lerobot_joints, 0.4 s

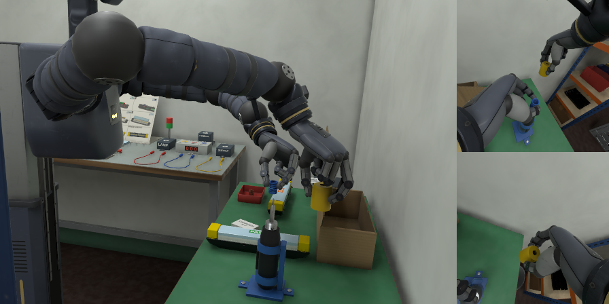R joints 121 58 -124 103 -112 71 -101, 585 -363 271, 0 0 -100, 85 -52 0, 29, tips 15 24 124, 23 68 125, 8 68 125, -10 43 56, -22 42 51. L joints 84 6 -93 84 66 -29 85, 514 -249 249, -30 -70 -65, -92 39 0, 5, tips 15 -32 124, 16 -60 125, 7 -45 63, -10 -43 56, -22 -42 51. Torso joints 723. Base. Camera 373 -1054 516, 5 97 -24, 100 -4 5
{"right_j1.pos": 121.4, "right_j2.pos": 58.4, "right_j3.pos": -123.5, "right_j4.pos": 102.9, "right_j5.pos": -112.4, "right_j6.pos": 70.6, "right_j7.pos": -100.5, "right_grip.pos": 30, "right_thumb_x.pos": 15.1, "right_thumb_y.pos": 23.8, "right_thumb_z.pos": 124.1, "right_index_x.pos": 23.3, "right_index_y.pos": 68.2, "right_index_z.pos": 124.9, "right_middle_x.pos": 7.6, "right_middle_y.pos": 67.7, "right_middle_z.pos": 124.9, "right_ring_x.pos": -10.3, "right_ring_y.pos": 43.1, "right_ring_z.pos": 55.9, "right_little_x.pos": -22.0, "right_little_y.pos": 42.1, "right_little_z.pos": 50.7, "left_j1.pos": 84.4, "left_j2.pos": 5.6, "left_j3.pos": -93.2, "left_j4.pos": 83.8, "left_j5.pos": 66.4, "left_j6.pos": -28.6, "left_j7.pos": 84.8, "left_grip.pos": 6, "left_thumb_x.pos": 15.2, "left_thumb_y.pos": -32.0, "left_thumb_z.pos": 123.6, "left_index_x.pos": 15.7, "left_index_y.pos": -60.2, "left_index_z.pos": 125.1, "left_middle_x.pos": 7.0, "left_middle_y.pos": -44.5, "left_middle_z.pos": 63.2, "left_ring_x.pos": -10.1, "left_ring_y.pos": -43.4, "left_ring_z.pos": 55.5, "left_little_x.pos": -22.1, "left_little_y.pos": -42.0, "left_little_z.pos": 50.6, "t1.pos": 722.9, "forward.pos": 0.0, "left.pos": 0.0, "turn_left.pos": 0.0}

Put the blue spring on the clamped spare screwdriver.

{"right_j1.pos": 121.4, "right_j2.pos": 58.4, "right_j3.pos": -123.5, "right_j4.pos": 102.8, "right_j5.pos": -112.3, "right_j6.pos": 70.6, "right_j7.pos": -100.6, "right_grip.pos": 15, "right_thumb_x.pos": 17.6, "right_thumb_y.pos": 48.6, "right_thumb_z.pos": 116.2, "right_index_x.pos": 21.2, "right_index_y.pos": 53.3, "right_index_z.pos": 120.1, "right_middle_x.pos": 7.3, "right_middle_y.pos": 58.3, "right_middle_z.pos": 121.3, "right_ring_x.pos": -10.6, "right_ring_y.pos": 42.6, "right_ring_z.pos": 55.7, "right_little_x.pos": -21.5, "right_little_y.pos": 41.7, "right_little_z.pos": 51.0, "left_j1.pos": 83.8, "left_j2.pos": 4.2, "left_j3.pos": -92.8, "left_j4.pos": 82.5, "left_j5.pos": 65.0, "left_j6.pos": -28.9, "left_j7.pos": 85.8, "left_grip.pos": 0, "left_thumb_x.pos": 16.0, "left_thumb_y.pos": -43.4, "left_thumb_z.pos": 120.5, "left_index_x.pos": 17.6, "left_index_y.pos": -48.1, "left_index_z.pos": 121.1, "left_middle_x.pos": 6.9, "left_middle_y.pos": -44.6, "left_middle_z.pos": 63.2, "left_ring_x.pos": -10.2, "left_ring_y.pos": -43.7, "left_ring_z.pos": 55.3, "left_little_x.pos": -21.7, "left_little_y.pos": -42.0, "left_little_z.pos": 50.6, "t1.pos": 723.2, "forward.pos": 0.1, "left.pos": 0.0, "turn_left.pos": 0.0}
